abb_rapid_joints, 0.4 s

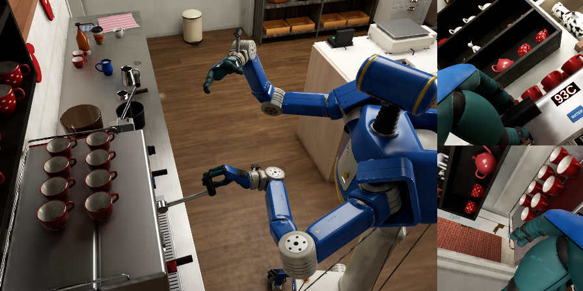R joints 66 31 1 95 -93 72 -80, 579 -25 1634, -23 96 17, 89 28 -37, 96, tips 15 -12 123, 21 106 124, 4 106 125. L joints 68 56 -78 127 -21 -99 101, 618 140 1329, 87 15 -47, -45 -15 -88, 16, tips 15 -31 124, 21 -63 125, 4 -62 125. Torso joints 828. Base. Camera 505 945 2257, 7 -73 -68, -100 -9 0
T_ROB_R: MoveAbsJ [65.8,30.5,0.7,94.6,-92.9,71.9,-79.6], vmax, fine, tool0;
T_ROB_R: g_MoveTo 96.0;
T_ROB_R: Set_thumb [15.0,-12.0,123.1];
T_ROB_R: Set_index [21.2,105.6,124.3];
T_ROB_R: Set_middle [4.0,106.3,125.3];
T_ROB_L: MoveAbsJ [68.3,56.4,-78.0,127.3,-21.2,-99.0,101.3], vmax, fine, tool0;
T_ROB_L: g_MoveTo 16.4;
T_ROB_L: Set_thumb [15.3,-31.2,123.9];
T_ROB_L: Set_index [20.7,-62.9,125.2];
T_ROB_L: Set_middle [4.0,-62.1,125.1];
Set_torso [828.4];
Set_base [0.0,0.0,0.0];

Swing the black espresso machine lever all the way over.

T_ROB_R: MoveAbsJ [65.8,30.6,0.8,94.8,-92.8,72.0,-79.5], vmax, fine, tool0;
T_ROB_L: MoveAbsJ [64.3,52.6,-85.3,122.1,-35.9,-101.2,105.4], vmax, fine, tool0;
T_ROB_L: g_MoveTo 0.0;
T_ROB_L: Set_thumb [16.2,-44.1,119.7];
T_ROB_L: Set_index [20.3,-51.9,121.9];
T_ROB_L: Set_middle [4.3,-57.9,122.7];
